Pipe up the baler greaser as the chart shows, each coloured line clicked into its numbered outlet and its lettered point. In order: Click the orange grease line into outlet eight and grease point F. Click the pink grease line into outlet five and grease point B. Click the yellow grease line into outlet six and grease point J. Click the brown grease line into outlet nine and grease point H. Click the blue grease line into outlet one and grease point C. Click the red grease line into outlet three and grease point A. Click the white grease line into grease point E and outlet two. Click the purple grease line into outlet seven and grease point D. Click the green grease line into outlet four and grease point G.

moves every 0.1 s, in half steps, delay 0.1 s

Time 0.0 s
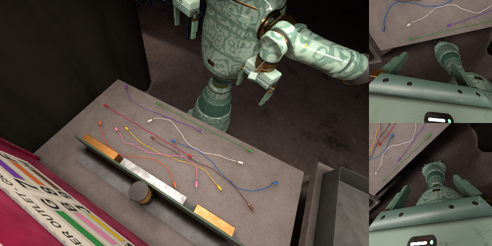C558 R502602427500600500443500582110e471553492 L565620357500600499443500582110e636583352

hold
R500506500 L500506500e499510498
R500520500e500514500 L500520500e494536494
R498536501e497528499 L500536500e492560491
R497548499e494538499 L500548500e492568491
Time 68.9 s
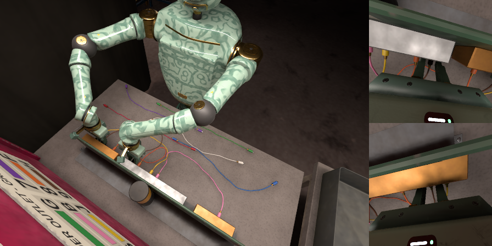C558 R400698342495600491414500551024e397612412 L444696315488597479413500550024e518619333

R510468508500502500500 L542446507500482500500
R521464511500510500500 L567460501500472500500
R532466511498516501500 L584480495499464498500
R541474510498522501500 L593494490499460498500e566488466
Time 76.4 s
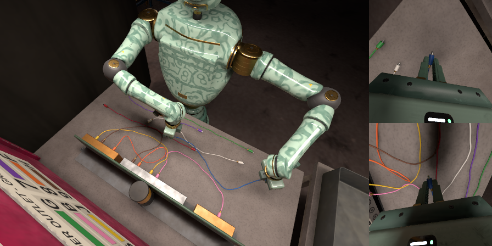C558 R485692347490599502524500597012e433618383 L595689292526597501504500400011e626611343

R454484474500474500500 L415492503501538502500
R459492478500478500500 L421492501500536500500
R467494480500486500500 L431492502500530500500
R476496487500492500500 L448494504500518500500
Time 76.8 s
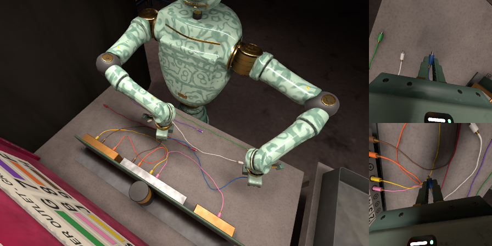C558 R476689342491600501506500600012e427613385 L578687292525597494476500403011e619609336

R486496492 L466496502501508502500
R493498497 L485498502
hold
hold
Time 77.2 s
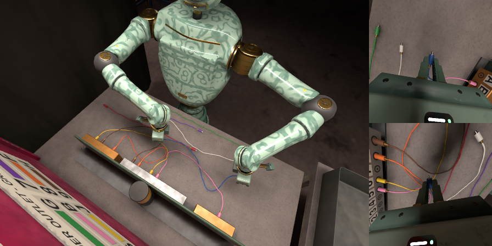C558 R472688340491600500503500600012e426613386 L570686293524597492468501405011e615609333

hold
hold
B500503500
B500510500
B500517500
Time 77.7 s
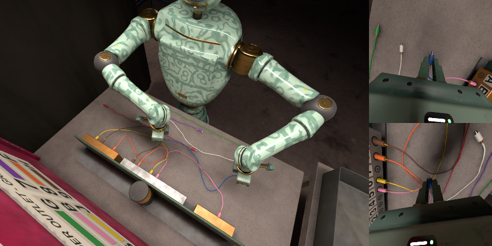C558 R473688340491600500503500600012e426613385 L570686293524597492468500405011e615609333

L503502498 B501524500
B501530500
B501536499
B500540499
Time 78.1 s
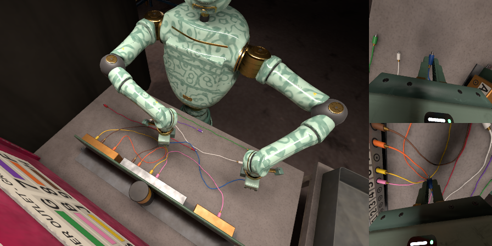C558 R481688335491600500503500600012e434613380 L578686288524597492468500405011e623609328

B500545500
B501548500
B501551500
B501552500
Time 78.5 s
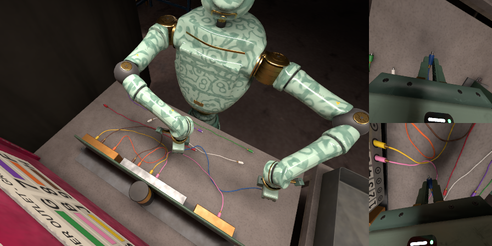C558 R497688326491600500503500600012e450613371 L594686278524597492468500405011e639609318

B501553500
B501552500
B501551500
B501549500
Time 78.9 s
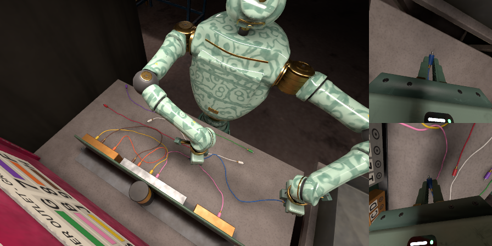C558 R516688314491600500503500600012e469613359 L613686266524597492468500405011e658609306

B500545500
B500541500
B501536499
B501530499
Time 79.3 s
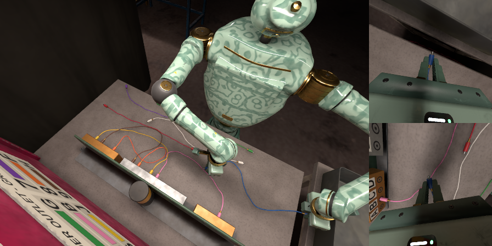C558 R533688304491600500503500600012e486613349 L630686256524597492468500405011e675609296

B500524500
B500517500
B500510500
hold
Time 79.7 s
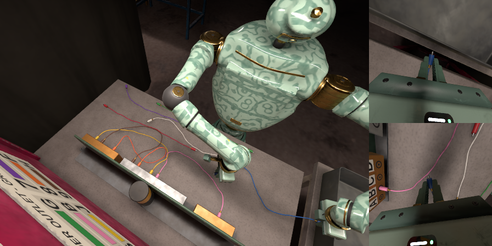C558 R542688298491600500503500600012e495613344 L639687251524597492468500405011e684609291

hold
hold
hold
hold
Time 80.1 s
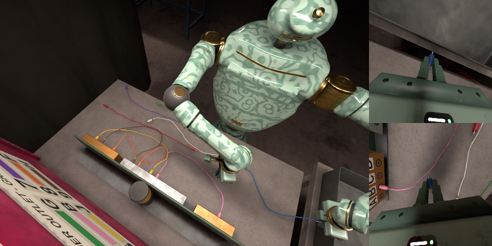C558 R542688298491600500503500600012e496613344 L639686250524597492468500405011e685609290

R492500498500498500500 L483500503500504500500
R483498496500496500500 L465498508500510500500
R474498495500488500500 L446498512500522500500
R470500493500480500500 L434498515500534500500
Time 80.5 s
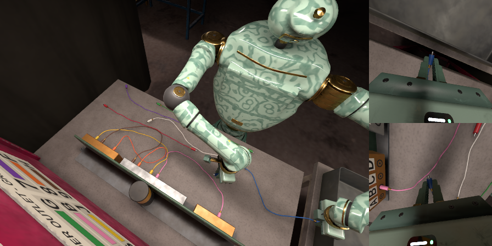C558 R541688297491600500502500600012e495612344 L636686251524597491464500407011e683609289

R470500493500474500500 L429500515500540500500
R471498492500474500500 L429500515501540502500
R472498493498474501500 L431500514501538502500
R472500493498474501500 L429498515500538500500
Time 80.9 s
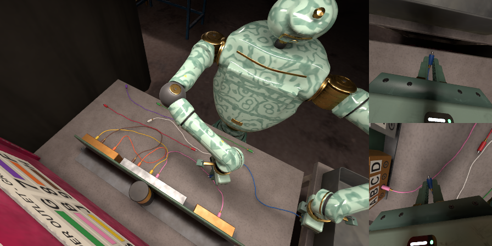C558 R534688296491600499485500599012e492611346 L621686254521597485441501419011e675608284

R472500493500472500500 L429498515498540501500
R472498493500472500500 L428500513498540501500
R472498493500474500500 L430500512501540502500
R472498493500474500500 L431498514501538502500
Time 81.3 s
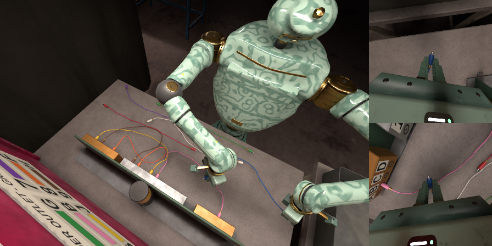C558 R528688294492600497465500594012e489610348 L606686257516597479420500440011e665608279

R472500493500474500500 L431498514500538500500
R472500493500474500500 L428500513498540501500
R471500492500474500500 L428500513500540500500
R474500492500474500500 L429498515501538502500
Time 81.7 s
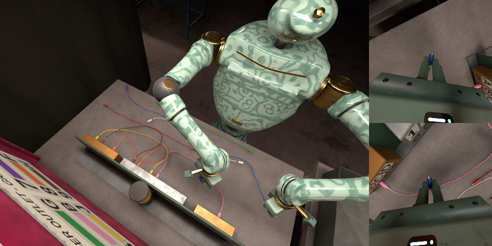C558 R522688293493600495448500585012e486609349 L591687260509597476406500465011e654608276

R474500492498472501500 L429498515501538502500
R474502492498472501500 L431500514499540503500
R472504493500474500500 L431500514498540501500
R474506492500474500500 L431498514500538500500
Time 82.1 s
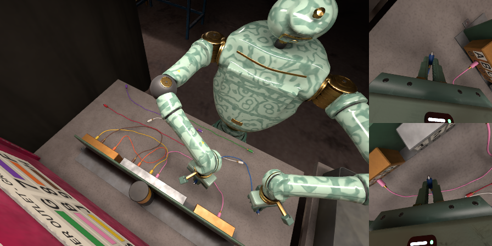C558 R517689291493600494431500573012e484608351 L576687263502597475400500493011e643608274

R474508492500474500500 L429498515500538500500
R473510491500474500500 L429500515501540502500
R475518490500478500500 L429500515499540503500
R476526487498482501500 L429498515498538501500
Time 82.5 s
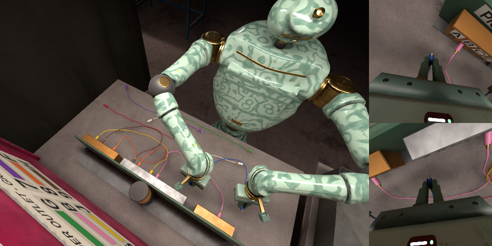C558 R511690289495600493419500558012e482609352 L561687266495597475402500522011e632608274

R483530487498490501500 L431498514500536500500
R490530492 L435498512501534502500
R497524495 L451498509499522503500
R498514497 L469498507498510501500
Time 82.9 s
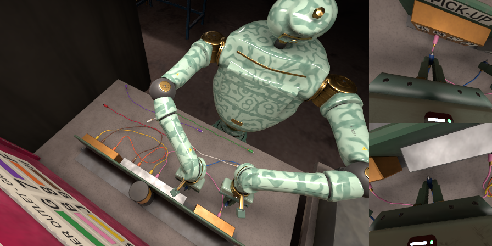C558 R507697287496600492414500551012e483614352 L546687269488597478412500547011e621608275

L484498505
R500502500
hold
hold
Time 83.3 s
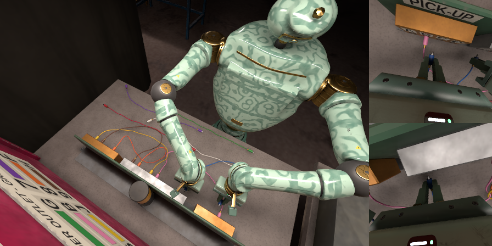C558 R507699286495600492414500551012e484615351 L542686270487597477414500551011e617609276

hold
hold
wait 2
L501500502
hold
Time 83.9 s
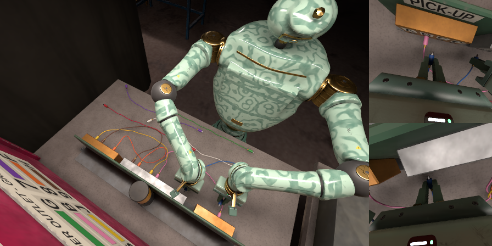C558 R507699286495600492414500551012e484615351 L542686270487597477414500551011e618609276

hold
hold
R496498493
R492496486500498500500
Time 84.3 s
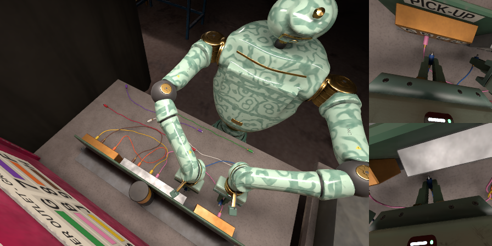C558 R507699286495600492414500552012e484615351 L542687270487597477414500551011e618609276

R491496485
R490498483
R490500483
R490500483498500501500
